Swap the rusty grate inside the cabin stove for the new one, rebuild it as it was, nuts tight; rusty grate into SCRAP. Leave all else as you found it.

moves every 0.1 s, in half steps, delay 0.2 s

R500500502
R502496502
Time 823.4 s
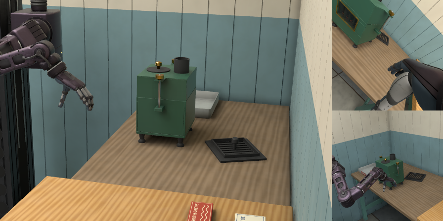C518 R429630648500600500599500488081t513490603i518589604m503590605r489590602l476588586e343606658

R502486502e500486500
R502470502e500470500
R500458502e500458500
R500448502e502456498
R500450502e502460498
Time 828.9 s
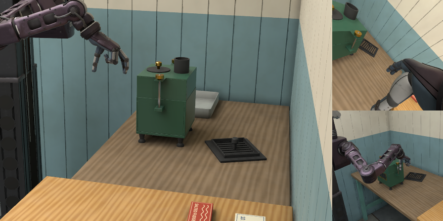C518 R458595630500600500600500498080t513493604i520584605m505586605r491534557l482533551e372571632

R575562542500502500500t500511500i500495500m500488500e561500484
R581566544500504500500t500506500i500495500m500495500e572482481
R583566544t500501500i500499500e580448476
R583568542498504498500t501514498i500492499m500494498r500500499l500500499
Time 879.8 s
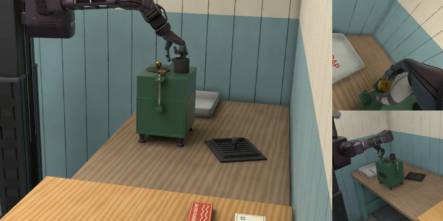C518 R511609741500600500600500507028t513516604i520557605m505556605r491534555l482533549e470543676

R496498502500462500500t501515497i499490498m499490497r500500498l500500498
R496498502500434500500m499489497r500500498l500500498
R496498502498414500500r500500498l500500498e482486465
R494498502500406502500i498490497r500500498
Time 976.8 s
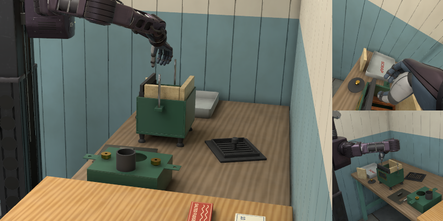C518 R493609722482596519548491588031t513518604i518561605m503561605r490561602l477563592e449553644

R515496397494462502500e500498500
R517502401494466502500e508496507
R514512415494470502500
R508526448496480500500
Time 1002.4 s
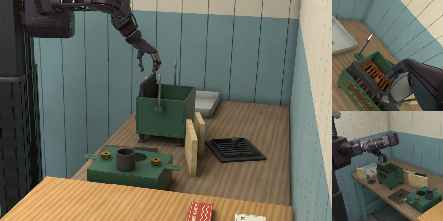C518 R485613713500600500600500493030t513518604i518560605m504560605r490561602l477563592e456543652

hold
hold
R500500502
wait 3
R498516502
R498534504500502500500
R498544504
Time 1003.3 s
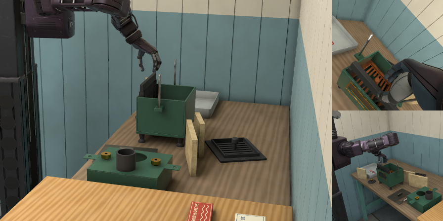C518 R485613713500600500600500494030t513518604i518560605m504560605r490561602l477563592e456544652

R500542502
R498538502
R498532502
R498520502
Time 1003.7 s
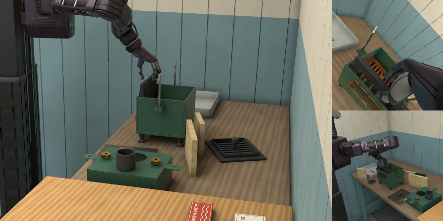C518 R485622714500600500600500493030t513518604i518560605m504560605r490561602l477563592e457549653

hold
hold
Rt500505500i500495500m500495500r500494500l500497500
hold
Rt500505500i500494500m500495500r500494500l500496500
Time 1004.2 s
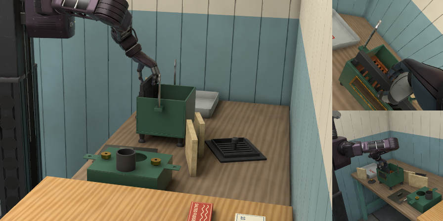C518 R485625714500600500600500493030t513518604i518560605m504560605r490561602l477563592e458553654

Rt500504500i500494500m500495500r500494500l500495500
Rt500504500i500494500m500495500r500494500
Rt500504500m500495500r500494500l500494500
Rt500504500i500500499m500495500r500494500l500494500
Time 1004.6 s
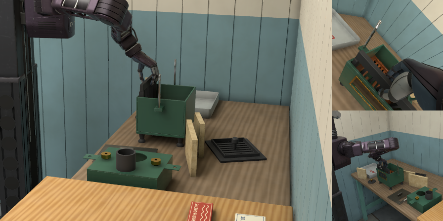C518 R485625714500600500600500493018t513524605i518554606m504554605r490554603l477558592e457553654

Rt500504500m500495500r500494500l500494500
Rt500505500m500495500r500494499l500493500
Rt500507498i500495499m500498499r500497499
Rt502521491i499488497m500495497
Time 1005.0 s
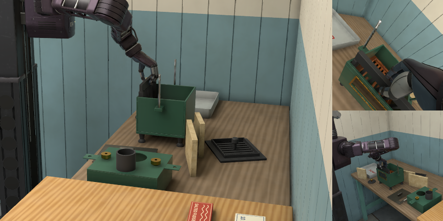C518 R485625714500600500600500493011t513528605i518552605m504549606r490547603l477551592e457553654

Rt504532482i499482493m500491494r500497498
Rt504534480i499482492m500490494r501494497
Ri500480491m500488494r501492496l500499499
hold
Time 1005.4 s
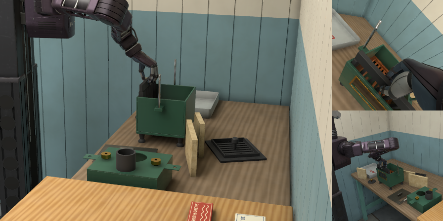C518 R485625714500600500600500493007t513531604i517550605m504549605r489547603l477546592e457553654

hold
R498478500
R498452502e496462498
R500418504e492434495
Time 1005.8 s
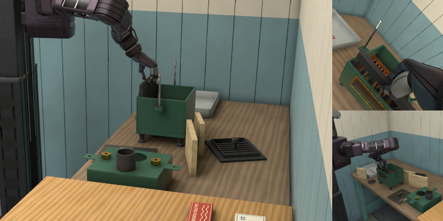C518 R485625714500600500600500493006t513531604i513550605m501548605r489546603l476545591e457553653

R498388506e484404495
R498374504e474396496
R498374504t503533481i503480491r501495498e466388502
R498378504e460400501
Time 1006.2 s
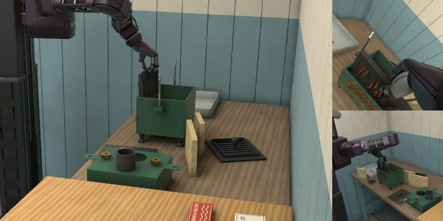C518 R485612713500600500600500493006t513531604i513550605m501548605r489545602l476545591e456542653

R498382504e456420497
R506380498e448424496
R517384491500502500500t498533481e444426498
R532392480500506500500e452448497
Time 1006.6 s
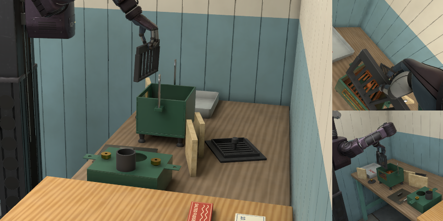C518 R485592714500600500600500493005t517531604i519550605m501546604r489543601l476545591e448522652

R548400469500508500500e464470493
R565422459500510500500e482488495
R580444450500512498500t497533481m503491495r501497499e496500498
R588466442500516498500e508508501
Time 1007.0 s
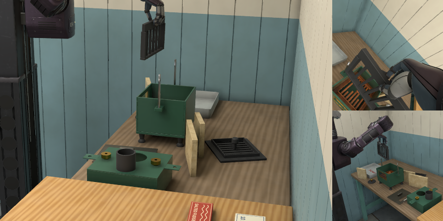C518 R491568709499600500599501489005t516531604i519550605m501546605r489544602l476545591e439512651

R587482438500516498500e516514503
R579498432498512498500e514520497
R566512423498508498500t496533481m500491496r500495498e513534487
R542528413
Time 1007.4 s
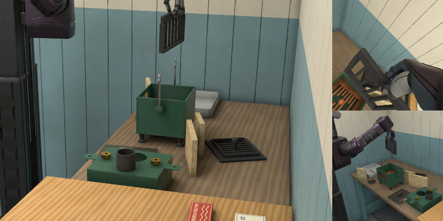C518 R509561698499600501598501480006t516531604i520550605m504547605r490545602l476545591e440513651

R518542411500498498500
R490554413500492500500
R470562420500490500500
R455566429498488498500
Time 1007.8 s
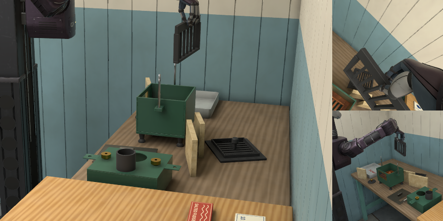C518 R519567681499600500597501477006t516531604i520550605m505548605r489545602l476545591e440521646

R451566434498486498500t496533481m499490495r502493497
R452572438500486500500
R458578445500488500500e448570464
R465586453500490500500
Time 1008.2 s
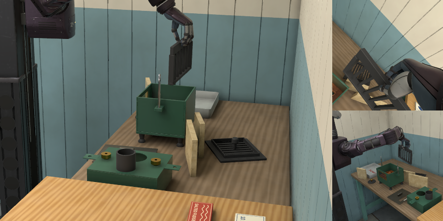C518 R512582664500600500599500485006t515531604i520550605m504548605r489545603l476545591e430533635

R469592460500490500500t496533481m502489494r501494497
R474594470500492500500
R479598478
R487602489500498500500m500490495
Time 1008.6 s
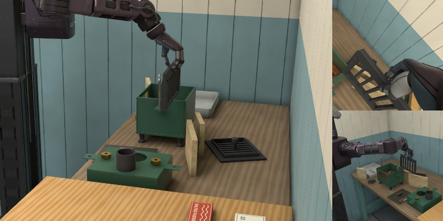C518 R506598655500600500600500492006t514530604i520550605m502547605r490545603l476545591e421545629

R492600495
R494598500l501499500
R496592504
R498572504
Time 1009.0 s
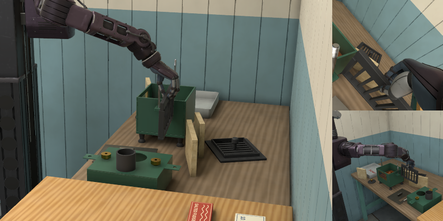C518 R503623650500600500600500496006t513530604i520549605m504548605r490546603l476545591e422551629

R498548504
R498520504
hold
hold
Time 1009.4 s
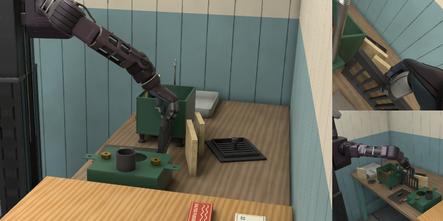C518 R503638650499600500600501496006t513530604i520549605m504548605r490546603l477545592e427557631

hold
hold
hold
hold
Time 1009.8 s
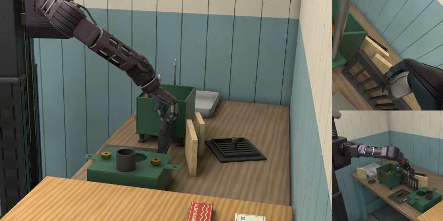C518 R503641650500600500600500496006t513530604i520549605m504548605r490546603l477545592e428558631

R496490504
R496488504
hold
hold
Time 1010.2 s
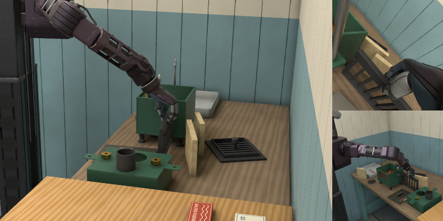C518 R503641650500600500600500496006t513530604i520549605m504548605r490546603l477545592e427558631

Rt498533481i497480490l502498499
hold
R498498504496500500500
R500510504490498499500t499533481l500501500
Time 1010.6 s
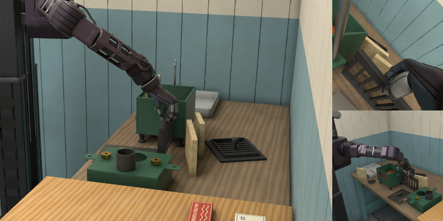C518 R502640650500600500600500496006t513530604i519549605m504548605r490546603l477545591e427558631

R502520504488498499500
R502522502488500499500
R500520504490500497500
R496516504
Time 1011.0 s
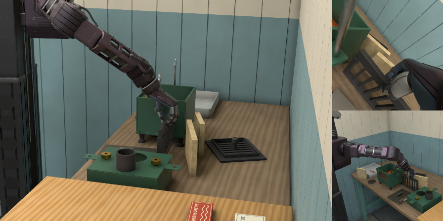C518 R503643650500600495600500497006t513530604i517549605m504548605r490546603l478545591e429559632

R496508502
hold
hold
R498502502t498526488i499484493m500493496r500495498
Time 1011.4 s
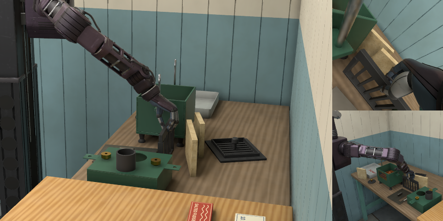C518 R503648650501600491600499497006t513530604i517549605m504548605r490546603l478545591e431562633

Rt499509497i500494498m500497499r500498499
Rt500499500i501501500m500501500r500501500l500501500
Rt501497500i501503500m500503500r500503500l500503500
Rt500496500i500505500m500505500r500505500l500506500
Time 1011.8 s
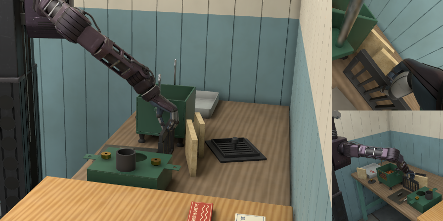C518 R503648650501600491600499497007t512530604i515550605m504548605r490546603l478545591e431563633

Rt500488500i501513500m500513500r500513500l499514501
Rt500490500i501511500m500511500r500510499l500511501
Rt500494500i501505500m499506500r500509499l500510500
Ri500499500r500504500
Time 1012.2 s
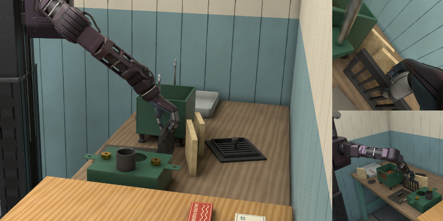C518 R503648650501600491600499497019t513524605i517556605m504555605r490552603l477552591e431563633

hold
R498496502
R498482502
R500468502l500501500
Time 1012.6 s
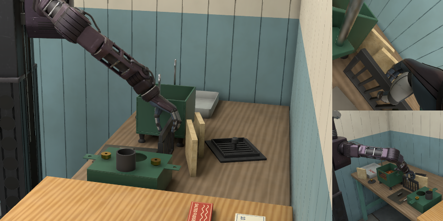C518 R503648650501600491600499497031t513518605i517561605m503561605r490561602l477562592e431563633

R500462502
R500464502
R498478502
hold
